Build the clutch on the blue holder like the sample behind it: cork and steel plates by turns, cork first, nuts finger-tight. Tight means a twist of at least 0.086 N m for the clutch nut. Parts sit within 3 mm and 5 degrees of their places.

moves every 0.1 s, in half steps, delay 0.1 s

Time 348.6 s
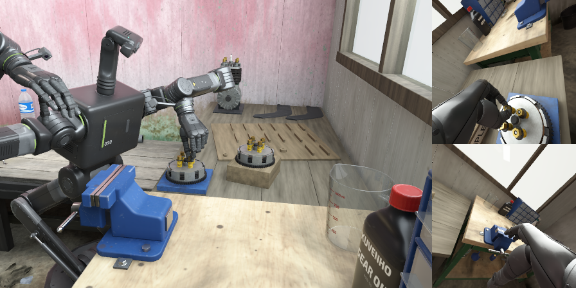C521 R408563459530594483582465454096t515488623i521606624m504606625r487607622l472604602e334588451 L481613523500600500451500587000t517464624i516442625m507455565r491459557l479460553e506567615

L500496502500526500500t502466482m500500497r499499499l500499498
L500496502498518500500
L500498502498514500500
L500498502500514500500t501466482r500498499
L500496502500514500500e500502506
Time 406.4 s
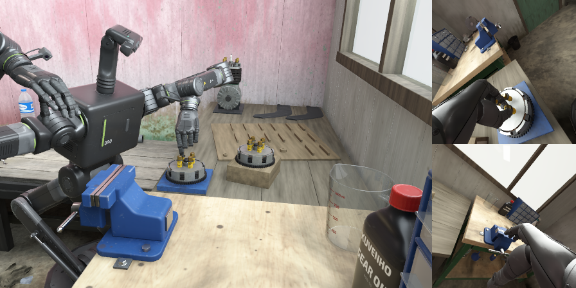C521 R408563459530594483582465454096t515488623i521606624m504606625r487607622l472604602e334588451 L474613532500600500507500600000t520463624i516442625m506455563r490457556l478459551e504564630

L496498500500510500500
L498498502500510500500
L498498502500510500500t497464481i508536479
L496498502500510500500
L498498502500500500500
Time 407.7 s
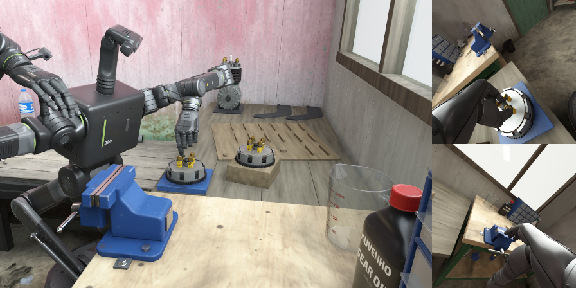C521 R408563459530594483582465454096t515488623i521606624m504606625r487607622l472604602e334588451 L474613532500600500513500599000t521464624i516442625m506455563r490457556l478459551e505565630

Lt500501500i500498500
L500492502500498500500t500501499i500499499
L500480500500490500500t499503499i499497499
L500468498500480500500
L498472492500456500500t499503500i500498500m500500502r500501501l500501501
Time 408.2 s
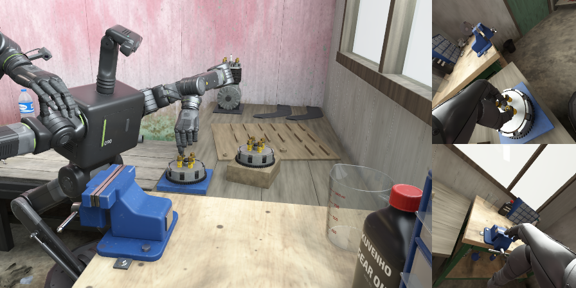C521 R408563459530594483582465454096t515488623i521606624m504606625r487607622l472604602e334588451 L474610532500600500509500600006t520467624i515438625m506455563r490457556l478459551e504563630

L495486486500434500500t497502501i500500501r500501502l501502503
L495496482500420500500t496501501m500501507r500502506l501502505e470430453
L495498480498414500500m500501504r500501504e463428438
L495498480498412500500t498500500m500501507r500503504e459430426
L495498482500416500500m500500505r500502503l500500502e456440418
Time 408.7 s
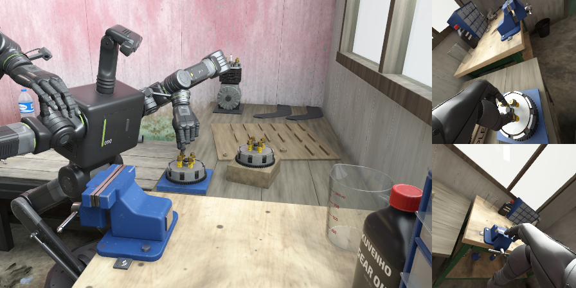C521 R408563459530594483582465454096t515488623i521606624m504606625r487607622l472604602e334588451 L473608528500600500452500588008t516470625i515437626m506456568r490459561l479461556e497547618

L497498482500420500500m500500505r500501503e454448418
L495506484500430500500t499500500l500500502
L498518490498452500500r500500502
L498528498498476498500r500500502l500500502
L498524504r500499501
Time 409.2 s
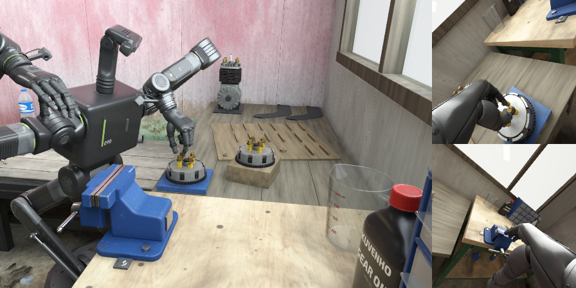C521 R408563459530594483582465454096t515488623i521606624m504606625r487607622l472604602e334587451 L472610523500600500413500549008t515470625i515437626m507457574r490461565l478461558e489540602

L498510504r500499501
hold
hold
Lt500496500i500503500
L500498502500502502500t500494500i500506500
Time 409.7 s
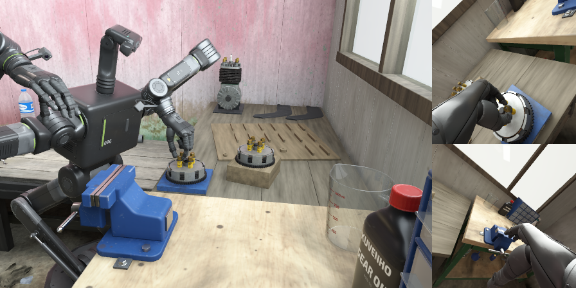C521 R408563459530594483582465454096t515488623i521606624m504606625r487607622l472604602e334587451 L472612524500600500412501548007t515469625i515438626m507457574r490460566l478461559e489541601

Lt500494500
L500498502t500494500i501506500
Lt501492497i502509497
L498498502500502500500t502477491i504522490m500500497r500500497l501500498
Lt505465482i507534481
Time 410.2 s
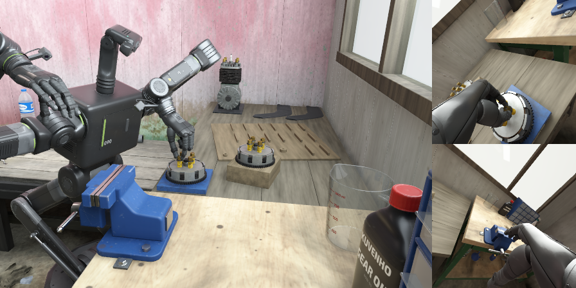C521 R408563459530594483582465454096t515488623i521606624m504606625r487607622l472604602e334587451 L472612524500600500412500548001t515465625i516442626m507457574r490460566l478461559e490541602

L500498502500504500500t505463480i507536478m500500497r500500497l501499497
L500498502500506500500t505462480i508536479m500500497r500500497
L500498502500512500500t505463480m500500497r500500497l501500498
L500498502500518500500m500500497r500500497l500500498
L500498502500522500500m500500497r500500497l500500498
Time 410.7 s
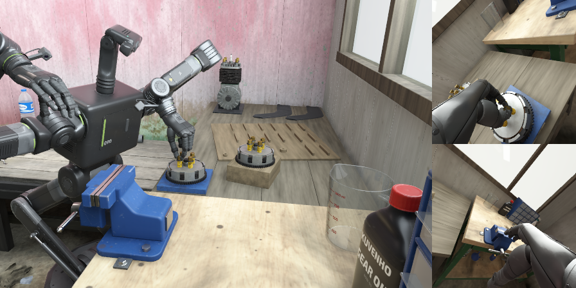C521 R408563459530594483582465454096t515488623i521606624m504606625r487607622l472604602e334587451 L472613524500600500417500555000t516464624i516443625m507456568r490460561l479460555e491542603

L500498502500520500500
L500498502500514500500m500500497r500499497l500499498
L500498502500510500500
L500498502498510500500m500500497l500499498
L500498502498510500500
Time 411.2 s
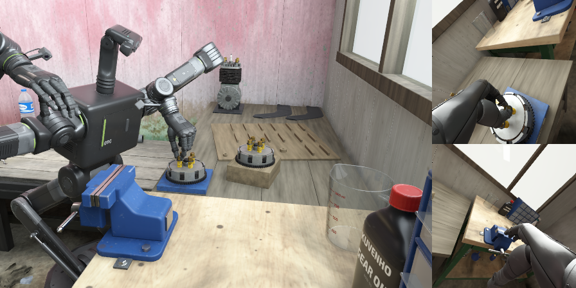C521 R408563459530594483582465454096t515488623i521606624m504606625r487607622l472604602e334587451 L472613524500600500424500565000t518464624i516443625m507456564r491459557l479459552e493544606

L500498502500510500500t502463480m500499498r499499499l500499499
L500498502500516500500e503502512
L500498502500522500500
L500496502500520500500t501463480i508536478r500498499
L500498502500514500500
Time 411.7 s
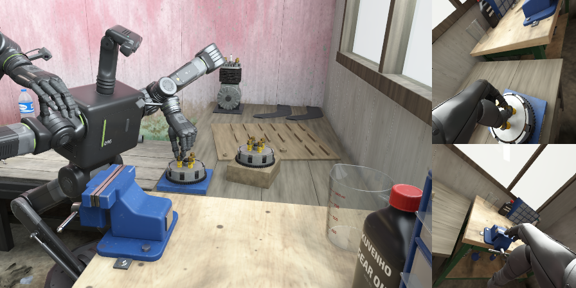C521 R408563459530594483582465454096t515488623i521606624m504606625r487607622l472604602e334588451 L473613524500600500434500575000t520464624i516443625m507455563r490458556l478458551e495545610

L498498502498510500500
L498498502498510500500t498463480
L498498502500510500500
L498498500500510500500
L500498502500496500500
